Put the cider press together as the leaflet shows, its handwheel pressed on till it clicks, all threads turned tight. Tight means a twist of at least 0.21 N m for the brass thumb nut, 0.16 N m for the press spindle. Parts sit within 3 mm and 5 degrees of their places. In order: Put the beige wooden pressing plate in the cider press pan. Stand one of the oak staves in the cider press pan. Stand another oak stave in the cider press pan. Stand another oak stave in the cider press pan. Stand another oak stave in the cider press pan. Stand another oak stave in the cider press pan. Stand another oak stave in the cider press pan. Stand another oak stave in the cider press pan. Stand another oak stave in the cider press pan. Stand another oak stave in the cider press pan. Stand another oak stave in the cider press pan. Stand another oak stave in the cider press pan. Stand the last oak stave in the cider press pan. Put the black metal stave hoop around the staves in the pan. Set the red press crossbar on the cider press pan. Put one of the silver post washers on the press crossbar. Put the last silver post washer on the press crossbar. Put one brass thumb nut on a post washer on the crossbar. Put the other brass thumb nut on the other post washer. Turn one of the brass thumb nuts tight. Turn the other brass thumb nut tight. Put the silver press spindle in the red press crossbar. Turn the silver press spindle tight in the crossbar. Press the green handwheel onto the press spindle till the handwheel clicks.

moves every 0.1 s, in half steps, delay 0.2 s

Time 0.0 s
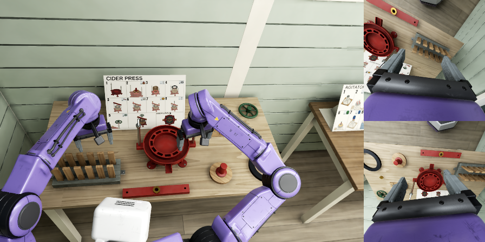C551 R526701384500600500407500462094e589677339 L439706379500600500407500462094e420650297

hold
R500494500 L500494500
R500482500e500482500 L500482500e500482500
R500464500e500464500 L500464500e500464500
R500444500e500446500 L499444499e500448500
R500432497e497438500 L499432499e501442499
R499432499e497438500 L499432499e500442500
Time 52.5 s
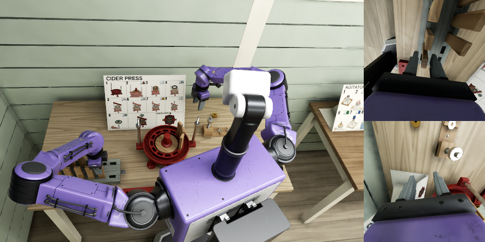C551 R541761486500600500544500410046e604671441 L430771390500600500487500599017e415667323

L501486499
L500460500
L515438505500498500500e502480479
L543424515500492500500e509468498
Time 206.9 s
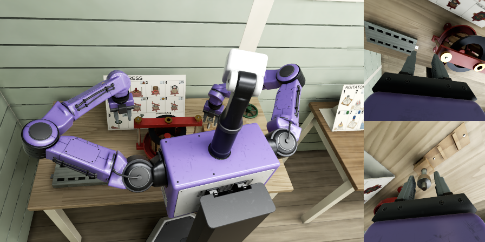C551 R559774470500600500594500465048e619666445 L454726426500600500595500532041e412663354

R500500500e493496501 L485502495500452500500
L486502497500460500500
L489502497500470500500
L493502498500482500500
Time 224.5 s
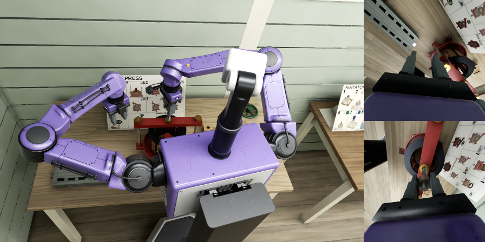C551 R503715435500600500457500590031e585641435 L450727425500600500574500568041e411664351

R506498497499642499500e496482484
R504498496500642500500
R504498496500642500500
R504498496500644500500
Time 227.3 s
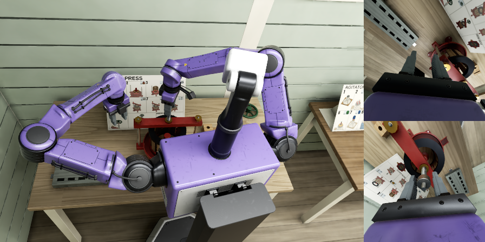C551 R503716435500600500471500404041e578627417 L450726425500600500574500568041e411664351

R501500499500380500500
R501500499500366500500e513520532
R500500500500360500500
R500500500500358500500
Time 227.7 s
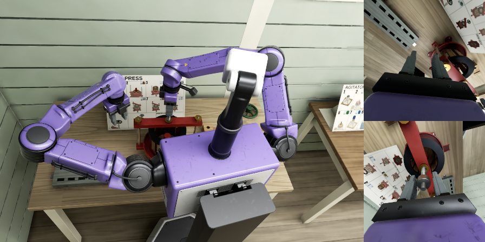C551 R503716435500600500506500400041e579629420 L450726425500600500574500568041e411664351

R500500500500358500500
R500500500500358500500
R501500501500358500500
R500500500500358500500e508518520
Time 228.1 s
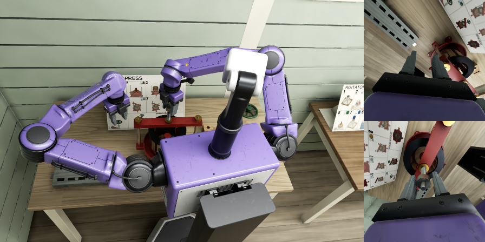C551 R503716435500600500574500433041e581632425 L450726425500600500574500568041e411664351

R500500500500358500500
R500498500500358500500
R500500500500358500500
R500500500500358500500
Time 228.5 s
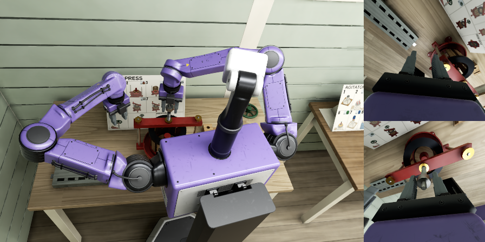C551 R503716435500600500600500505041e583635429 L450726425500600500574500568041e411664351

R500500500500358500500e507514513
R500500500499356501500
R500500500499356501500
R501500499499358501500
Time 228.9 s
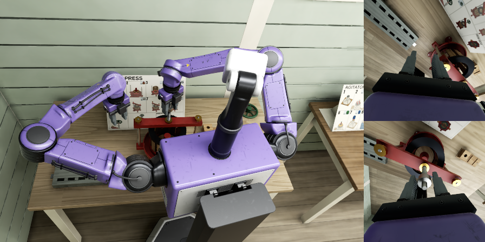C551 R503716435500600500567500574041e584638432 L450726425500600500574500568041e411664351

R500500500500358500500
R501500499500358500500e502508509
R500500500500358500500
R500500500500358500500
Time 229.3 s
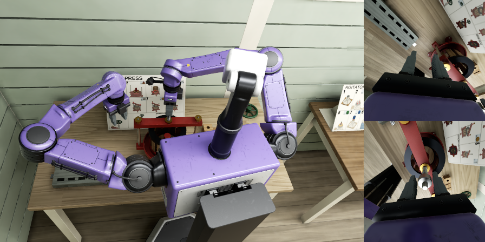C551 R503716435500600499495501600041e585641434 L450726425500600500574500568041e411664351

R500500500500358500500
R500500500500358500500
R500500500499358501500
R500500500499356501500
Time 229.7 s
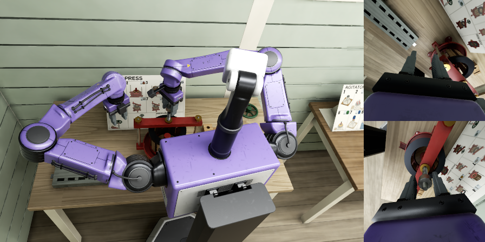C551 R503716435500600500426500567041e585642436 L450726425500600500574500568041e411663351

R501500499500356500500e503506503
R500500500500364500500
R500500500500402500500
R500498500500444500500
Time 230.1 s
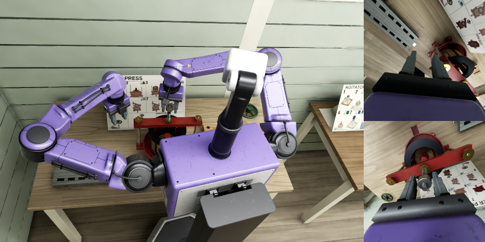C551 R503716435500600499400500495041e585644437 L450726425500600500574500568041e411663351

hold
R501500499500494500481
hold
R500500500
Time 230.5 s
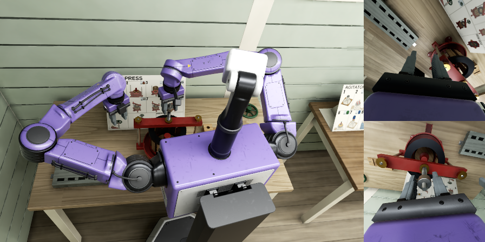C551 R503716435500600500412500453041e585645437 L450726425500600500574500568041e411664351

hold
R500500500500508500500
R500500500500544500500
R500500500500586500500
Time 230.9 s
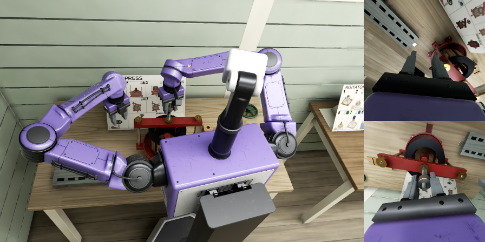C551 R503716435500600500412500453031e585645437 L450726425500600500574500568041e411664351

R500500500500620500500
R500500500500636500500e498488491
R503500500500640500500
R503500500500642500500
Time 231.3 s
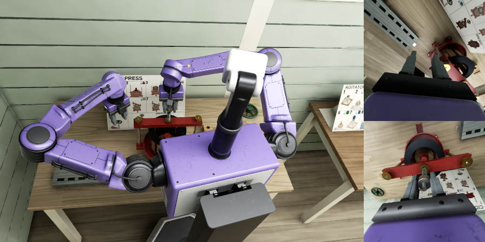C551 R503716435500600500400500496031e585644437 L450726425500600500574500568041e411664351

R503500500500642500500
R503500500500642500500
R504500499500642500500
R504500499499644499500e496486490
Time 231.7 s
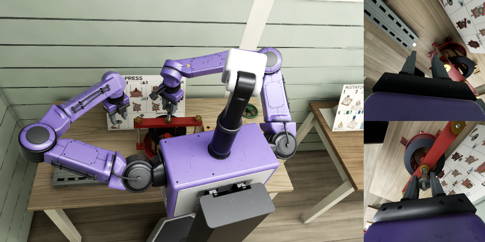C551 R503716435500600500426500567031e585643436 L450727425500600500574500568041e411664351

R504500499499644499500
R506500497499644499500
R506500497499642499500
R506500497499642499500
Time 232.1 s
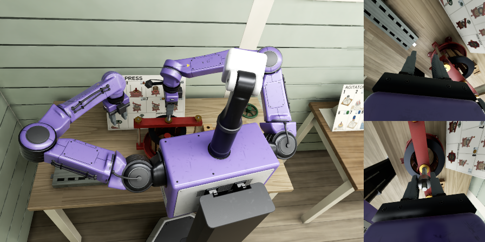C551 R502716435499600500495500600031e585641434 L450727425500600500574500568041e411663351

R504500496499642499500e495482483
R504500496499642499500
R504500496499644499500
R503500494499644499500
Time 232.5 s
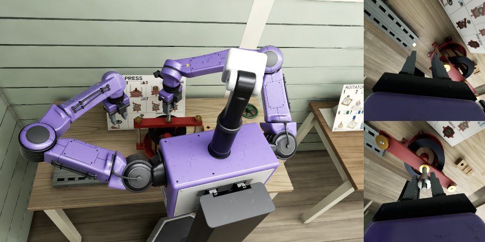C551 R503716436500600500567500574031e584639433 L450727425500600499574500568041e411663351

R503500494500642500500
R503500494500642500500e494480479
R503500494500642500500
R502500493500642500500
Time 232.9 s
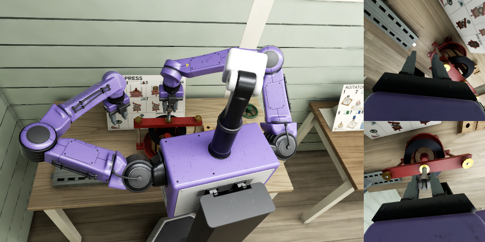C551 R503716436500600500600500505031e583636430 L450727425500600499574500568041e411664351

R502500493500642500500
R500500494500642500500e487476471
R500500494500644500500
R500500494500644500500
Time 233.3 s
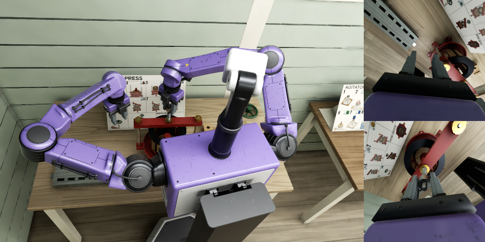C551 R503716436500600500574500433031e582633426 L450727425500600499574500568041e411664351

R499500496500642500500
R499500496500634500500e483478461
R499498496500598500500
R499498499500558500500
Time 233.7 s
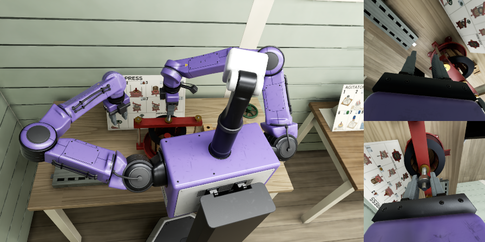C551 R503717435500600500505500400031e580630422 L450726425500600499574500568041e411663351

R499498499
hold
hold
hold
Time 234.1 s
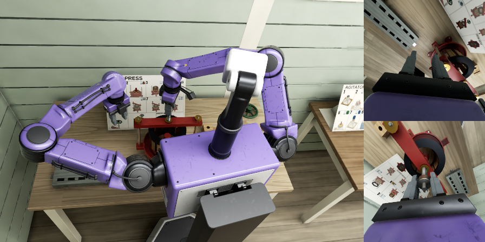C551 R503717435500600500471500404031e578628418 L450726425500600500574500568041e411664351

R499498499500500500510
hold
hold
hold
R501500499500476500500
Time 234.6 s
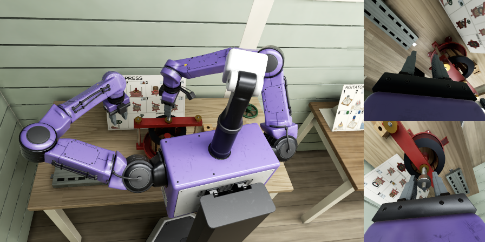C551 R503716435500600500471500404041e578627418 L450726425500600500574500568041e411664351

R501500499500434500500
R501500499500394500500
R501500501500370500500
R501500501500362500500
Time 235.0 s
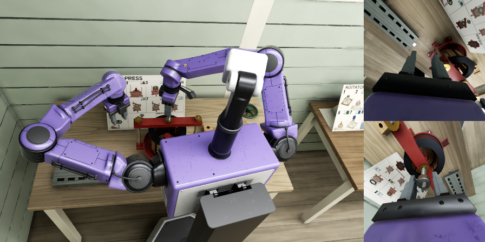C551 R503716435500600500481500402041e578628419 L450726425500600500574500568041e411664351

R501500501500358500500e511522530
R500500500500358500500
R499500499500358500500
R500500500500358500500
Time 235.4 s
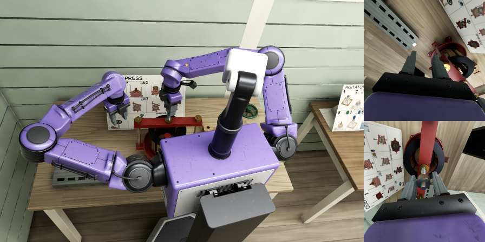C551 R503716435500600500552500414041e581632424 L450726425500600500574500568041e411664351

R500500500500358500500
R500502500500358500500e506518519
R500500500500358500500
R500500500500358500500
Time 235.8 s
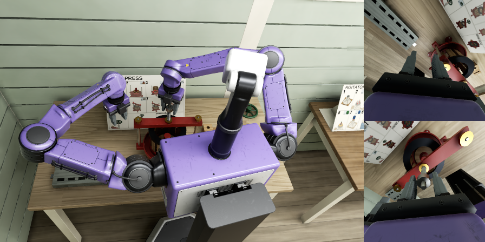C551 R503716435500600500597500476041e583635429 L450726425500600500574500568041e411664351

R500500500500358500500
R501500499500358500500
R500500500500356500500
R500500500500356500500e505512512
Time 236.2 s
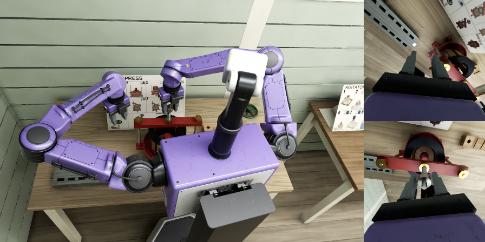C551 R503716435500600500586500552041e583638432 L450726425500600500574500568041e411664351

R500500500500358500500
R500500500499358501500
R501500499499358501500
R500500500500358500500
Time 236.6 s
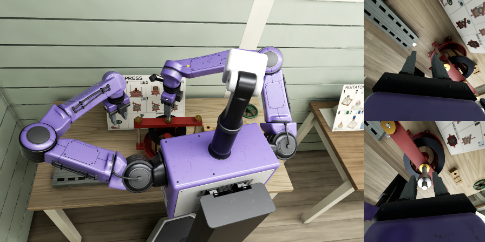C551 R503716435500600500524500597041e584640434 L450726425500600500574500568041e411664351

R500500500500358500500e501508507
R500500500500358500500
R500500500500358500500
R500500500500358500500
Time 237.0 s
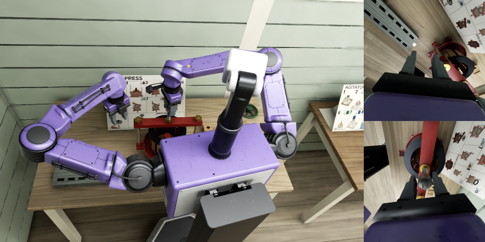C551 R503717435500600500448500586041e585643436 L450726425500600500574500568041e411664351

R500500500500356500500
R501500499500356500500
R500500500500358500500
R501500499500382500500
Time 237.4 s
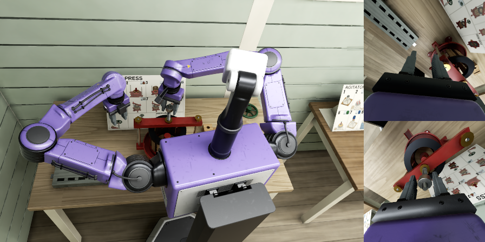C551 R503717435500600500403500524041e585644437 L450726425500600500574500568041e411664351

R500500500500422500500
hold
hold
R500498500500498500481
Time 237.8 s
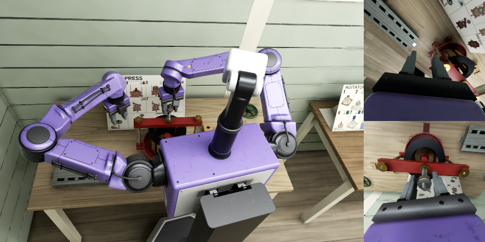C551 R503717435500600500409500458041e586646438 L450726425500600500574500568041e411664351

hold
hold
hold
R501500499500524500500e497492494
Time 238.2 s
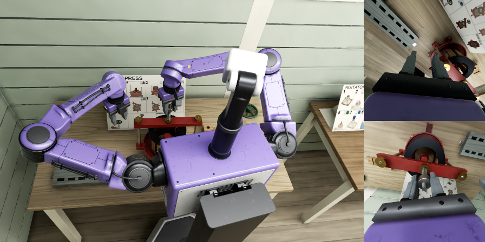C551 R503717435500600500412500453031e586646438 L450726425500600500574500568041e411664351

R501500499500566500500
R501500499500604500500
R501500499500630500500
R501500499500638500500
R501500499500642500500
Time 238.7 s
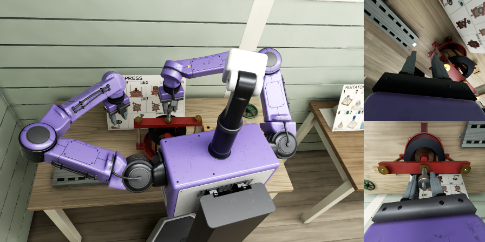C551 R503717435500600500403500478031e585645437 L450726425500600500574500568041e411664351

R503500500500642500500e498488491
R503500500500642500500
R504500499499642499500
R504500499499644499500
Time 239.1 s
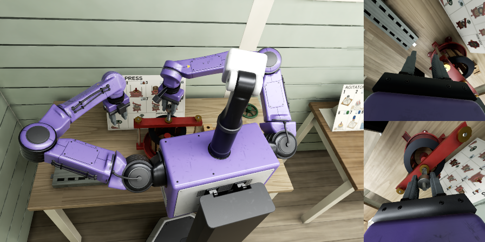C551 R503717435500600500414500552031e585644437 L450727425500600500574500568041e411664351

R504500499500644500500
R504500499500644500500e496486487
R506500497500642500500
R504500496500642500500
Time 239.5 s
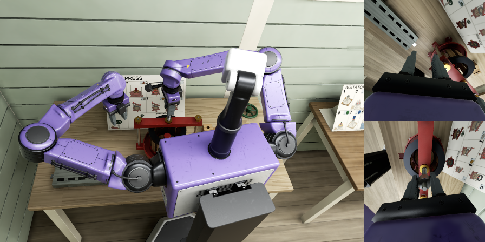C551 R503717435500600500476500597031e585642435 L450727425500600500574500568041e411663351

R504500496499642499500
R504500496499642499500e495482486
R504500496499642499500
R504500496499644499500
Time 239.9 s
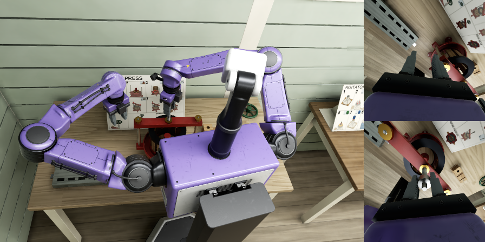C551 R503717436500600500551500586031e584640433 L450727425500600499574500568041e411664351

R503498494500644500500
R503498494500644500500
R503498494500642500500e492480477
R503498494500642500500
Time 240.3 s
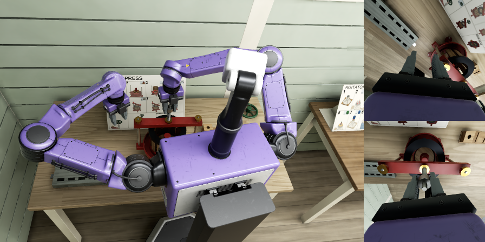C551 R503717436500600500597500524031e583637431 L450727425500600499574500568041e411663351

R502498493500642500500
R500498494500642500500
R500498494500642500500e487476471
R500498494500642500500
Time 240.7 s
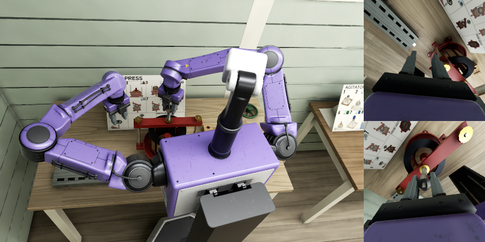C551 R503717436500600500586500448031e582634428 L450727425500600499574500568041e411664351

R500498494500642500500
R499498496500642500500
R500498497500620500500
R500498497500578500500
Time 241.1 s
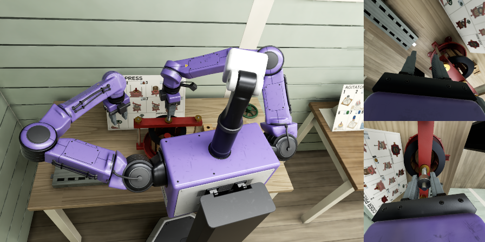C551 R503717436500600500524500403031e580631423 L450726425500600499574500568041e411663351

hold
hold
hold
hold
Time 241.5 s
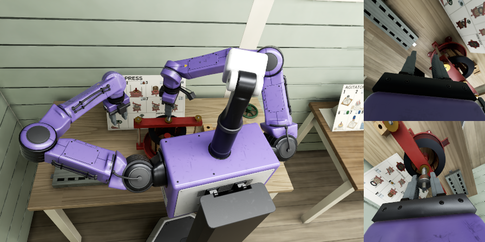C551 R503717435500600500472500404031e579629420 L450727425500600500574500568041e411664351

R499498499500500500510
hold
hold
hold
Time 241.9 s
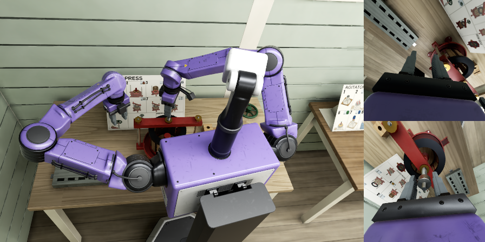C551 R503717435500600500471500404041e578629420 L450726425500600500574500568041e411664351

R501500501500494500500
R503500500500456500500e503504506
R501500499500414500500
R501500499500380500500
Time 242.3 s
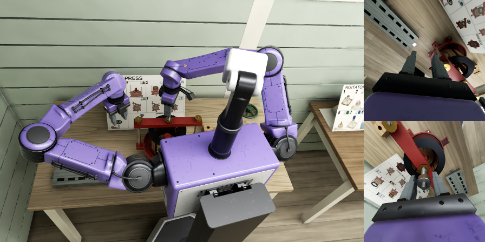C551 R503717435500600500473500404041e578629420 L450726425500600500574500568041e411664351

R500500500500364500500
R500500500500360500500
R500500500500358500500
R500500500500358500500e510520523
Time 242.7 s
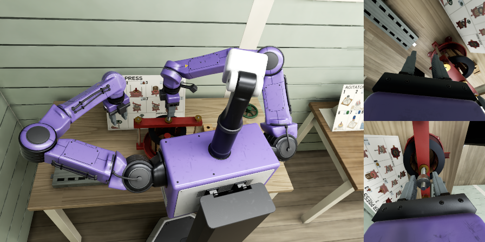C551 R503717435500600500534500406041e580631423 L450726425500600500574500568041e411664351

R500500500500358500500
R500500500500358500500
R500500500500358500500
R500500500500358500500
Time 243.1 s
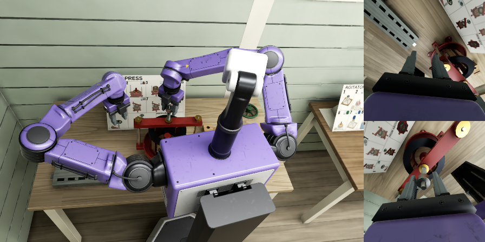C551 R503717435500600500591500458041e582634428 L450726425500600500574500568041e411664351

R500500500500358500500e506514516
R500500500500358500500
R500500500500358500500
R500500500500358500500
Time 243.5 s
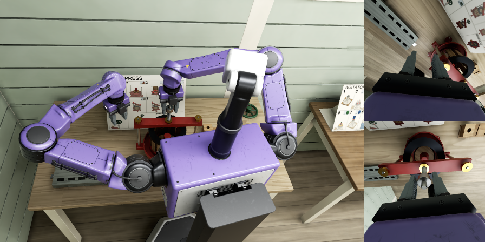C551 R503717435500600500594500534041e583638431 L450726425500600500574500568041e411664351

R500500500499356501500
R501500501499356501500
R501500499499358501500e505510509
R501500499500358500500
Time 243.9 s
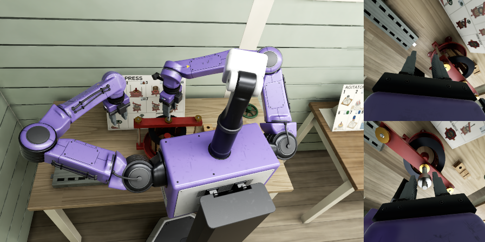C551 R503717435500600500542500591041e584640434 L450726425500600500574500568041e411664351

R501500499500358500500
R500500500500358500500
R500500500500358500500
R500498500500358500500
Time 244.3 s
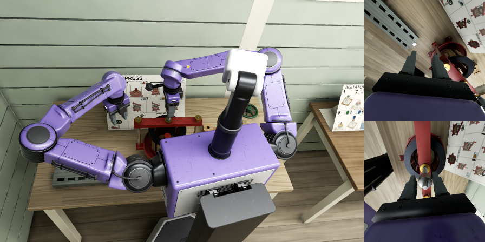C551 R503717435500600500466501594041e585642435 L450726425500600500574500568041e411664351

R500498500500358500500
R500500500500358500500
R500500500500356500500e501506504
R500500500500356500500
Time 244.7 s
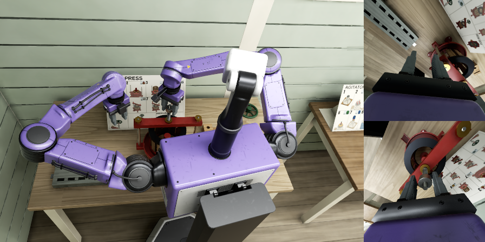C551 R503717435500600500410500543041e585644437 L450726425500600500574500568041e411664351

R500500500500364500500
R500500500500402500500
R500500500500444500500
hold
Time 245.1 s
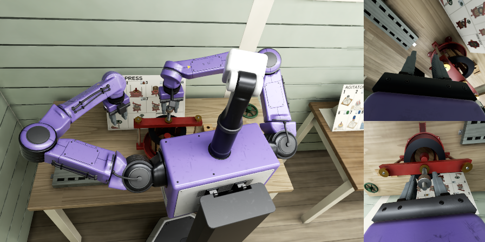C551 R503717435500600500405500468041e585645437 L450726425500600500574500568041e411664351

R500500500500494500460
hold
hold
hold
